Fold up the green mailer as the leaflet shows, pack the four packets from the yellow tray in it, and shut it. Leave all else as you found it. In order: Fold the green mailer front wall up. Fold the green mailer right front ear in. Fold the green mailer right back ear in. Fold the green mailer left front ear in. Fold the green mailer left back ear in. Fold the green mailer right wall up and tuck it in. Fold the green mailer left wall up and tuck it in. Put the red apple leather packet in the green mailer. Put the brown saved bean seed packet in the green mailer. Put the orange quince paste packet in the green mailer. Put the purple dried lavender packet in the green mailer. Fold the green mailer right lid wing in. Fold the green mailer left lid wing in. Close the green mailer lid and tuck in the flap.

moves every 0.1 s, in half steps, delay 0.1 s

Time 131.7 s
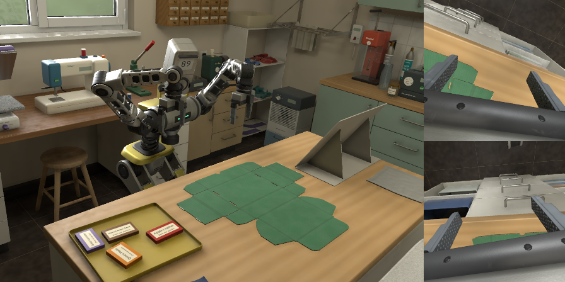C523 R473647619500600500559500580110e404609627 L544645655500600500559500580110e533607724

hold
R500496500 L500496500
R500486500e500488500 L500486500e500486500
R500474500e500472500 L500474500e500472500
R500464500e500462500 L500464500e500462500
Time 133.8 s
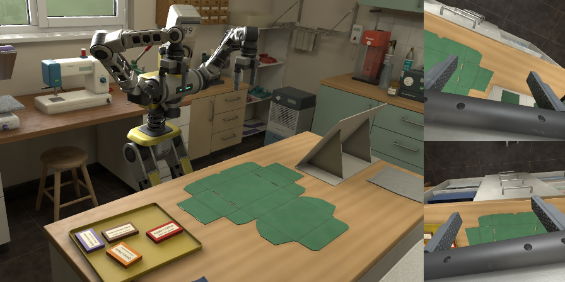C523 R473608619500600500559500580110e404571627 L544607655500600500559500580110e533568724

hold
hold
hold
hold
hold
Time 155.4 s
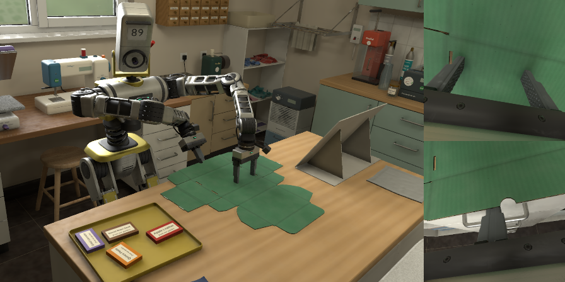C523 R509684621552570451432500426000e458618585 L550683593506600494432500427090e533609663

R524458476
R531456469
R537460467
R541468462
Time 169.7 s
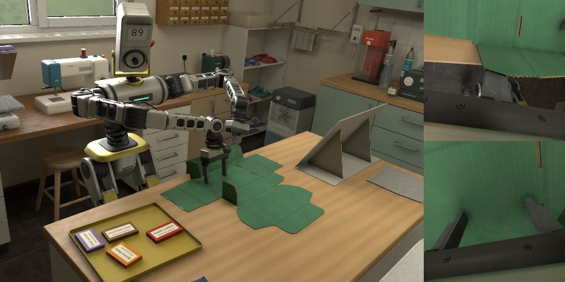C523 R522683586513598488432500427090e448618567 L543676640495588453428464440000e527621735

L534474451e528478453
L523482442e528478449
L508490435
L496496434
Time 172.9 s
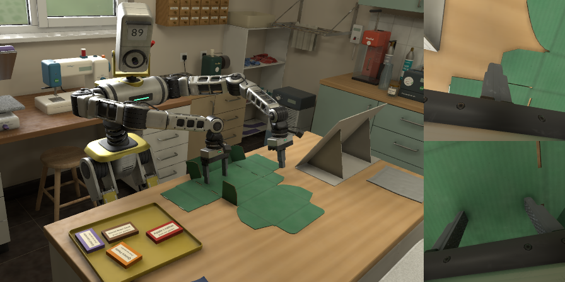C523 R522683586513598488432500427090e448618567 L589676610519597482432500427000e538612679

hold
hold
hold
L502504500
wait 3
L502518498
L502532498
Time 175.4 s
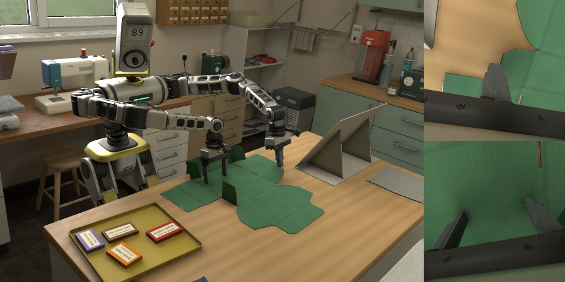C523 R522683586513598488432500427090e448618567 L585672607521596483432502426000e538611677

L469480463496502504500e492482483
L466492461495502507500
L469508463489502513500
L466520461484502520500
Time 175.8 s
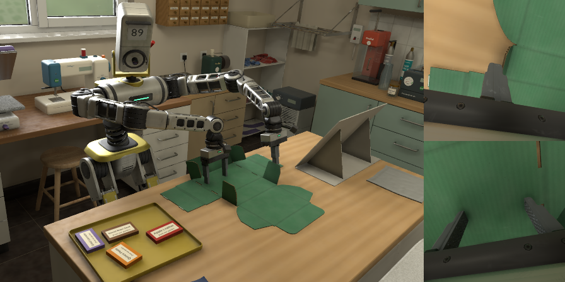C523 R522683586513598488432500427090e448618567 L577668598515596479431495427000e536608673

L464522459480504522500
L464516457476506524500
L464522459476504524500
L468530461478504522500
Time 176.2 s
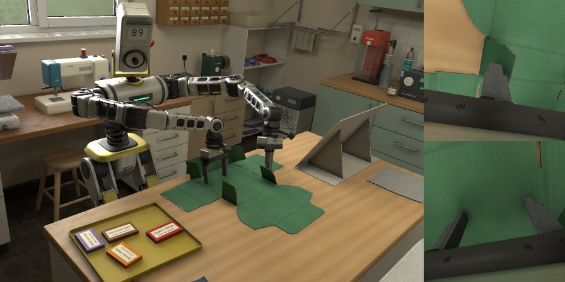C523 R522683586513598488432500427090e448618567 L569672590498593463432471432000e538614674

L471536464485502515500
L475538470
L482534478
L493528489
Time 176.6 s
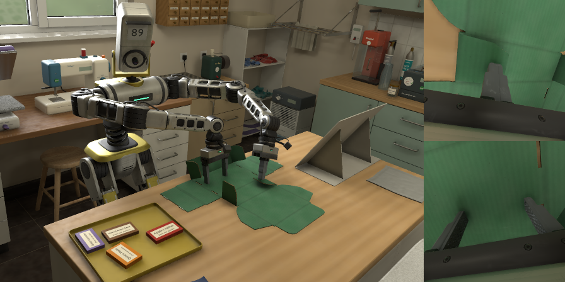C523 R522683586513598488432500427090e448618567 L564680584492590457434463435000e538619671

L506500503
L518476517
L528464526
L533466531
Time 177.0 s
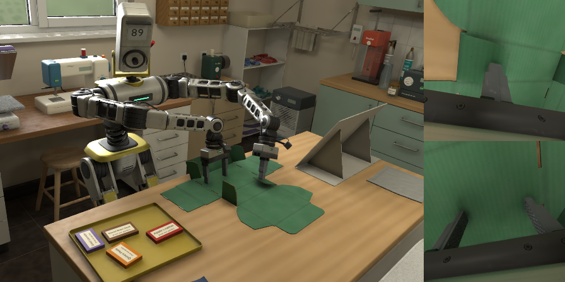C523 R522683586513598488432500427090e448618567 L566675587492590457434463435000e538618674

L537474535
L537480535
L537488535504504498500
L535492535507508493500
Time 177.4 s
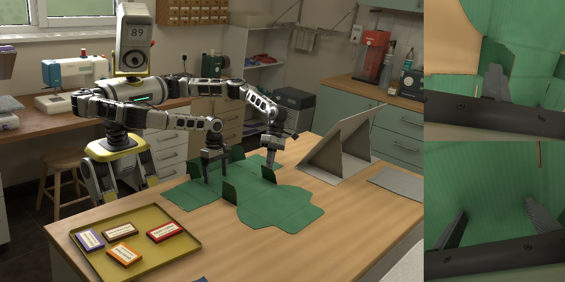C523 R522683586513598488432500427090e448618567 L574670595492590458433464435000e539617678

L529478528520518478500
L520460518533532465500
L511454507537542461500
L506460503533546465500
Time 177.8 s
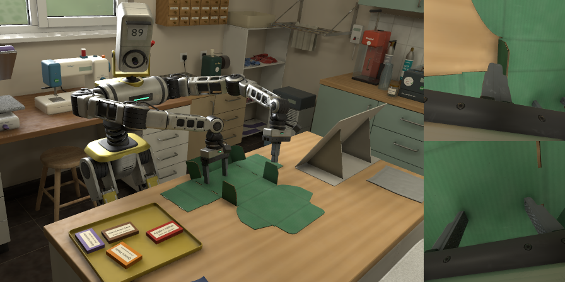C523 R522683586513598488432500427090e448618567 L578664599503596473418488444000e538612675

L502472498524554474500e484468473
L495482492519560482500
L493488487515564489500
L491492485513568493540
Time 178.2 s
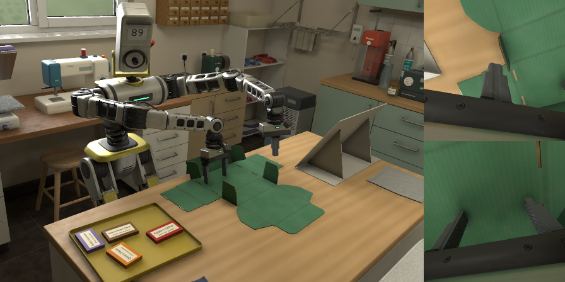C523 R522683586513598488432500427090e448618567 L577658599514598486402511483000e534605669

L489506487510570495500
L487516491506570497540
L487524493504568500540
L489530493504566500540
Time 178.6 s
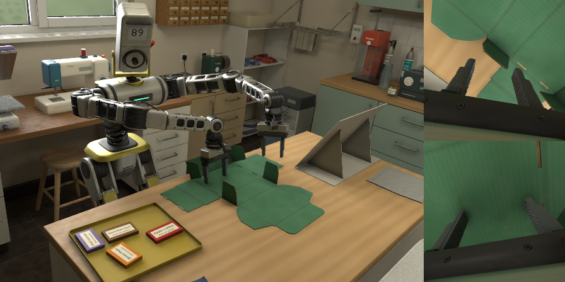C523 R522683586513598488432500427090e448618567 L574659596510599486410515541080e534607667

L492544495504554500530
L496558496502538500500
L500572496500520500500
L502578498
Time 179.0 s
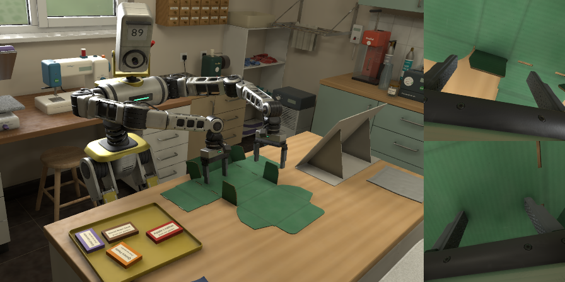C523 R522683586513598488432500427090e448618567 L572668596506599485426514566110e535611667

L502552500
L502520500
hold
hold
L496502502
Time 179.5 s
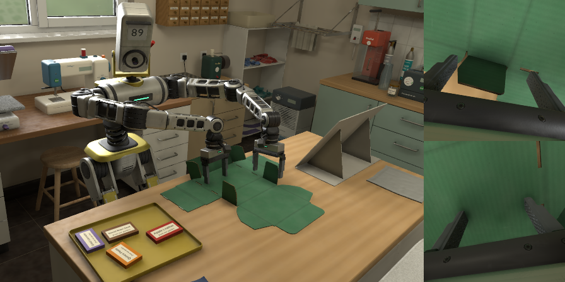C523 R522683586513598488432500427090e448618567 L572677596506599485427514566110e536616667

L491500507502502502500
L491492509
L493486507502500504500
L493486509505500506500
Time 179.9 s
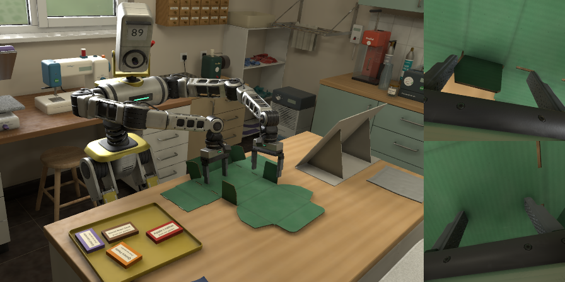C523 R522683586513598488432500427090e448618567 L570676597505599486427514567110e537615670

L493484509505500506500
L489482509507500505500
L487478513507500507500
L483472516509502509500
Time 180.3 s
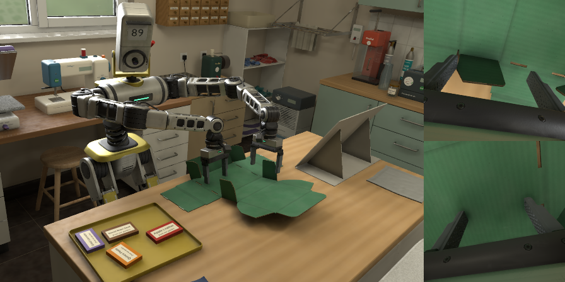C523 R522683587513598488432500427090e448618567 L568671599502599489427509567110e536612670

L478474522511502513500
L474476524511500513500
L472480529513500513500
L469488531515502515500
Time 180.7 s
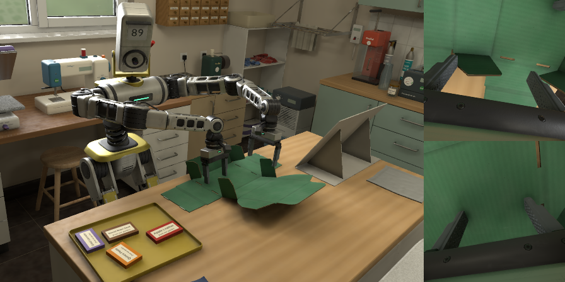C523 R522683587513598488432500426090e448618567 L564664603495600495427500568110e536609671

L467494531515502515500e499488508
L467502533513502515500
L467508535513500515500
L467518533513500513500
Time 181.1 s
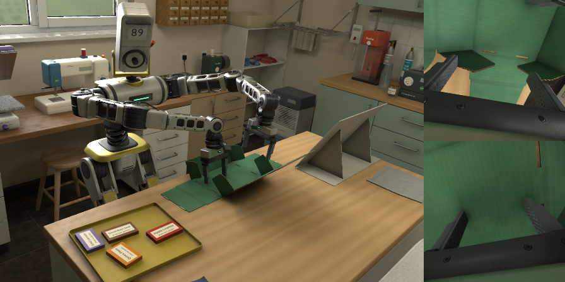C523 R522683587513598488432500426090e448618567 L557661609488599501428490569110e536607675

L469528531
L474536526505500506500
L483540518502500502500
L493538511502500502500
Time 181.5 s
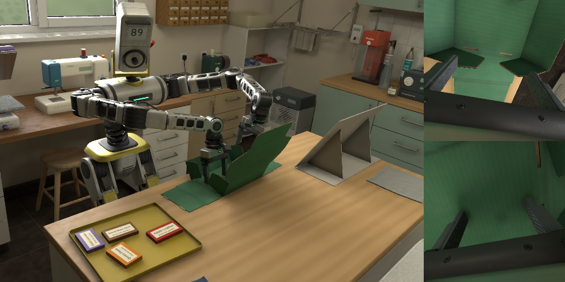C523 R522683587514598488432500426090e448618567 L552662614487599503428489569109e537607681

L498536504500500502490
L504534502502500502500
L504532500504500504481
L506532497502500502500
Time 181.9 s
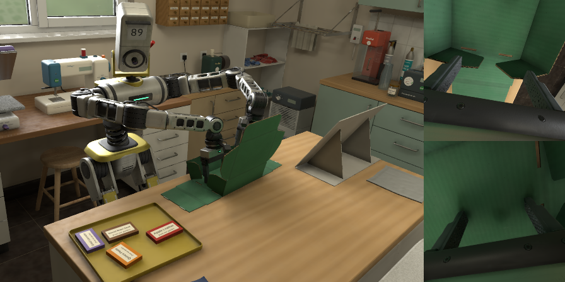C523 R522683587514598488432500426090e448618567 L551664615491600500428493569085e538607684

L506532495498500500485
L506534495496498496500
R502524496502502502482 L506530495493498495485
R502510496508502497500 L506532497498500496500
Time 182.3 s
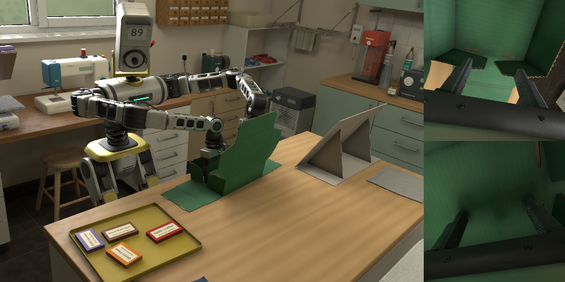C523 R522683587514598488432500426090e448618567 L552664614493600497427497568068e538607685

R499490494511502491460 L506528497498500498500
R493454487515502487460
R486416477515500487460
R479404472509500491468 L502528500
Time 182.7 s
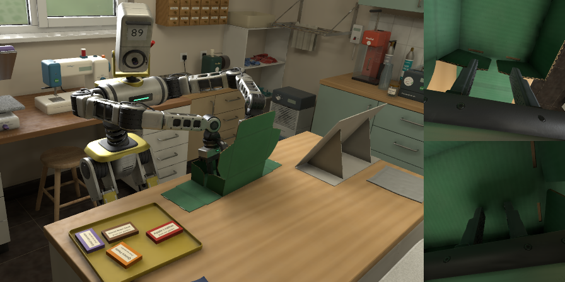C523 R520678585518598494432508427032e444616562 L552665614496600494427502568051e538608687

R475408468
R466426459496500498500
R457446444490500497500
R445472425484500495500
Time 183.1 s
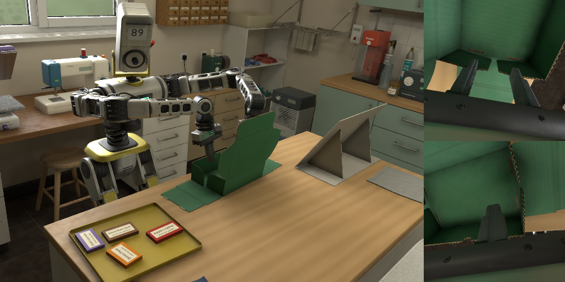C523 R513657577524597495433513427000e431606553 L552665613497600493427502568051e538607687

R438494409479502492500
R433506402477502490500
R433508402475502492500
R438516407477502492500e415504471
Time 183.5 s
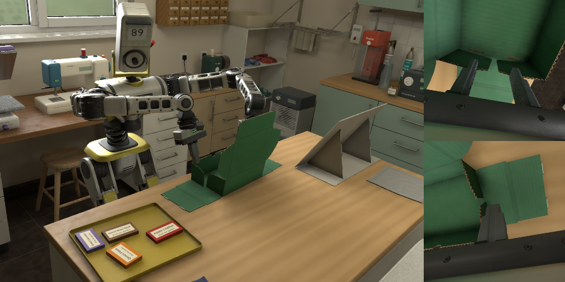C523 R498655557531593480433506426000e411605544 L552665613497600493427502568051e538607687

R446528414481502494500e422512477
R461550427488502497500e442526481
R475574440494500499500e463536485
R485586447
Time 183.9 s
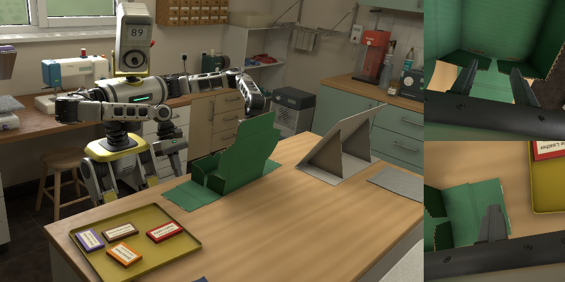C523 R488661542534589469432501427000e400608540 L552665613497600493427502568051e538607687

R490586455
R496556472
R499520490
L502528502
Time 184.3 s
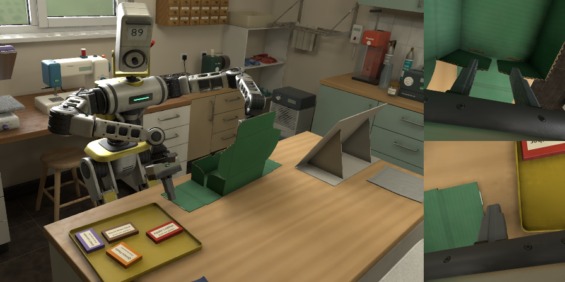C523 R485677533535588468432500427000e396616538 L552665613497600493427502568051e538607687

hold
R504502498
hold
R506510499 L502528502504500504491
R508524499500498500500 L500528500504496504500
R510534499
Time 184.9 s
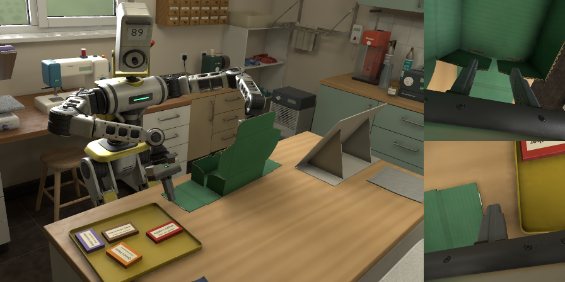C523 R485677533535588468432500427000e396616538 L552666613497600493427502568046e538607687

R510534499500498502500 L500522502
R510526501
R510514505500498500500
R513508511
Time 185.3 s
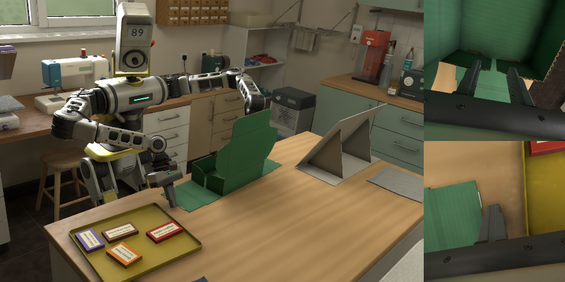C523 R487683533535588468433500426000e399619538 L552666613497600494426502567042e538608687

R515508515
R513506513
R511500509
R508494505
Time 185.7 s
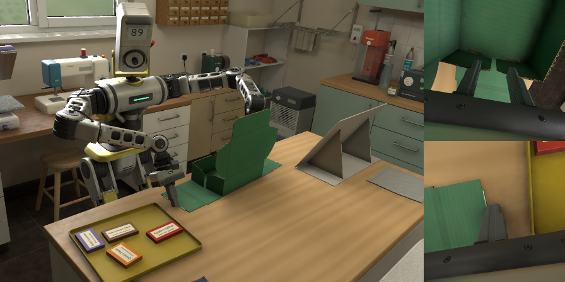C523 R488683535535588468433499425000e401619538 L552666613497600494426501567041e538608687

R506486501
R506478503e500484502 L502522502
R508474505
R509474507
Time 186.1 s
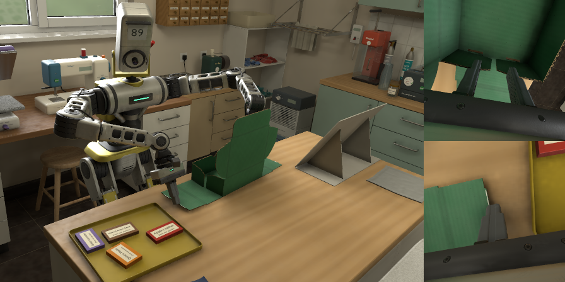C523 R489680535535588468433499425000e401617539 L552666613496600494426501567041e538608687

R511474509
R515472513
R520468518
R524468524
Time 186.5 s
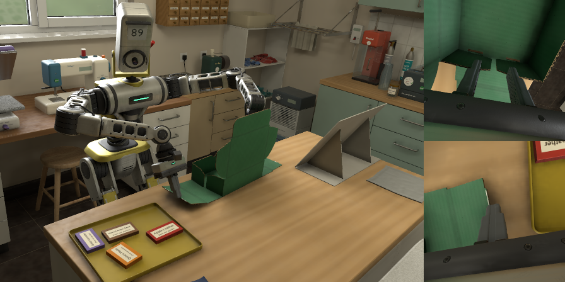C523 R490674536534588468433499426000e401614539 L552666613497600494426501567041e538608687

R529470528
R526482526
R520502518
R513514511502500500540
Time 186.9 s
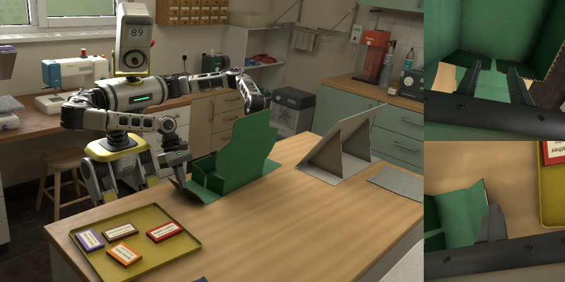C523 R494667541535588468433499426000e406611541 L552666613497600494426501567041e538608687

R509516507502498500540
R507516507502498500540
R505522506502498504518
hold
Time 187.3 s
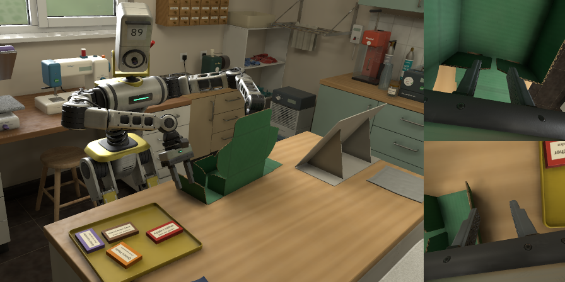C523 R495666542537587468433501426048e406611541 L552666613497600494426502567041e538608686

R500524500503500506500
R507516507512500497506
R516502519532500479500
R529488528541500466504e463524489
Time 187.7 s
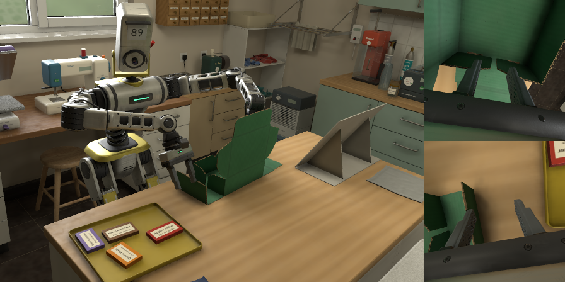C523 R496667543541588474434509425062e403614539 L552666613496600494426501567041e538608687

R535484535539500466500
R542492542534500471503
R542500542530500473500
R540504543522500480500
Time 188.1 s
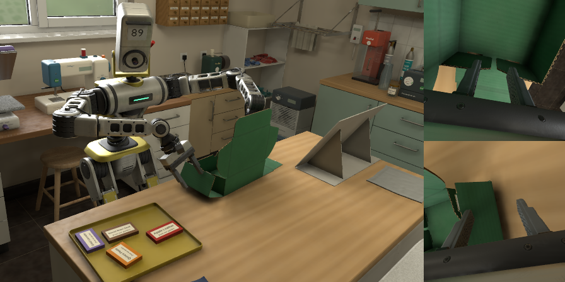C523 R502665550559580496439542432068e399618538 L552666613496600494426501567042e538608687

R540506543511500491500
R540504541504498498497
R535498537498498500500
R531498531496500504496e539484511
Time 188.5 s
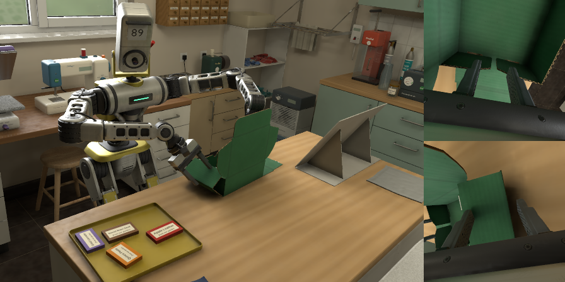C523 R511665560567574504444554437065e406621539 L552666613496600494426501567041e538608687

R529500530496500504500
R531508529495500507496
R531518529489500513500
R524514518481500518500
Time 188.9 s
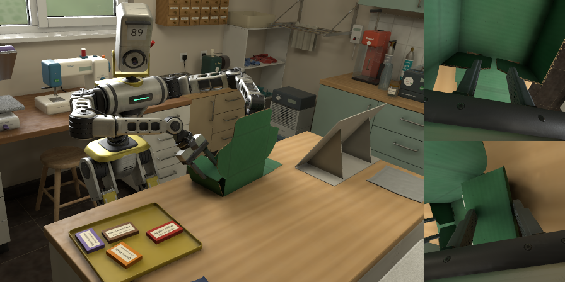C523 R517664567564577501442549435058e416617543 L552666613496600494426501567041e538608687

R513518511474500524500
R506528503468500529496
R502534498467500531500
R497536492468500529492
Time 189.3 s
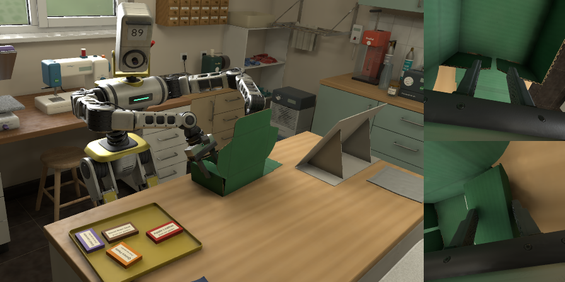C523 R519667569551585486436527428054e426614548 L552666613496600494426501567041e538608687

R493536489474500524500
R486548481482500520490
R480558476491502515489
R486542475497502508472
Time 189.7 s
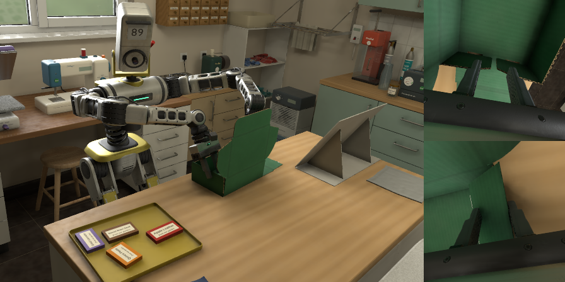C523 R517674568537588470434502425036e434613553 L552666613496600494426501567041e538608687

R493514487
hold
hold
hold
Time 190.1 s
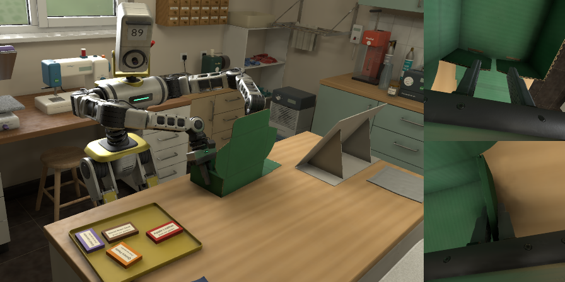C523 R516676566536588469433500425011e433613553 L552666613496600494426501567042e538608686

R502506498500500502497
hold
hold
R502512498
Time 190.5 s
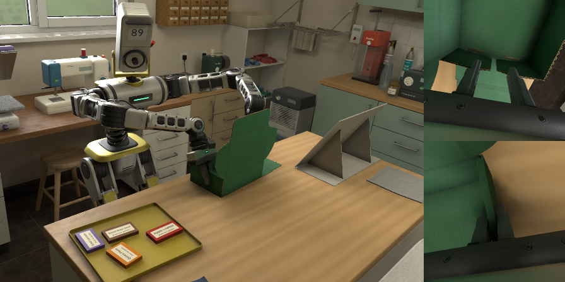C523 R516676566535588469433500425009e433613553 L552666613496600494426501567042e538608686

R502524498
R502536498e504508502
R502544500
R502546500
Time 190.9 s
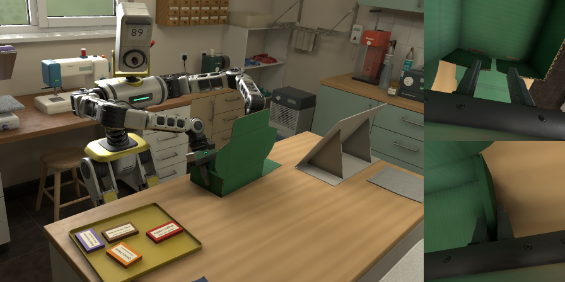C523 R516677565536588468433500425009e433613553 L552666613497600494426502567042e538608686

R502550500
R502550500
R502548500
hold
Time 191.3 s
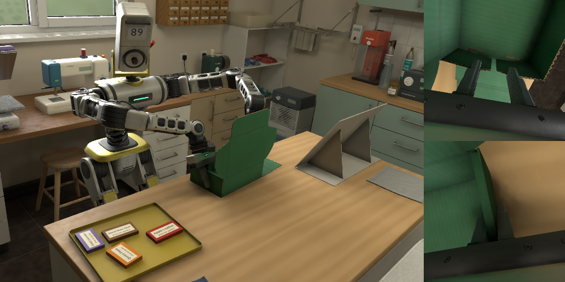C523 R516680566534589469433500426010e434614553 L552666613497600494426502567042e538608686

hold
L502492500502498502500
L504466502500494498500
L519454514493472489500e493472535
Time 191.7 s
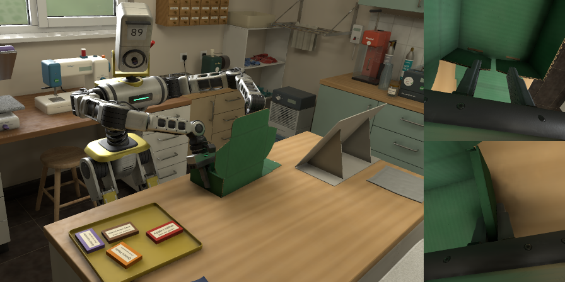C523 R516680566533589470433500426010e434614553 L552664614497600494425501566042e538606687

L537460535488448483493e493474559
L550478546485436485500e494486569
L554494547481430490486e496504571
L561508549478428496500e496518571
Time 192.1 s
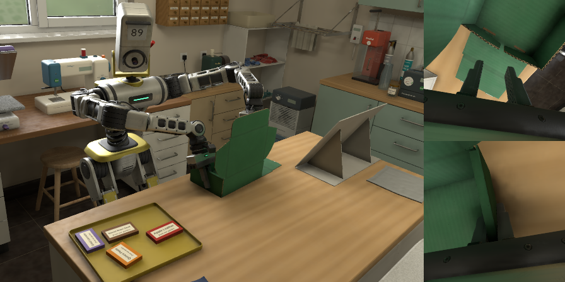C523 R516680566533589470433500426009e434614553 L558657620510599487409514538035e537603697

L565518550474426500487e494526569
L567526552472424502500e492530565
L565528550470424503492e489530561
L560538545470428503500
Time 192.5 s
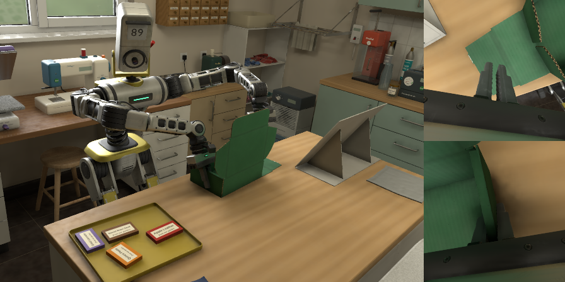C523 R516680566533589470433500426009e434614553 L573660634523594476405516473000e535610715

L556552541472434502500
L549572534474444504500
L538580525476454504500
L523566512486472503500
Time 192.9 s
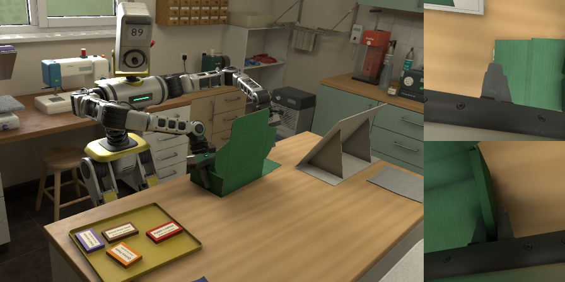C523 R516680566533590470433500426009e434614553 L584672642533589470428503431000e533617723

L508548501
L504538496
L501534494
L497520490
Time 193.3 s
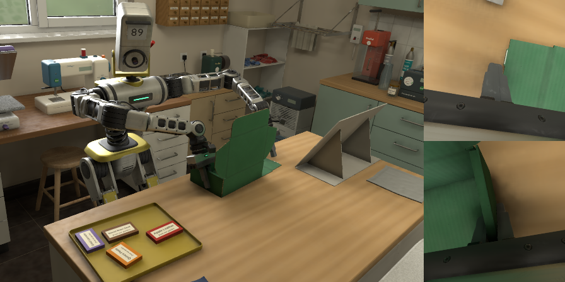C523 R516680566533590470433500426009e434614553 L585682643535588469434500425000e534619723

L495508488
L493508485
L493506485
L493502487
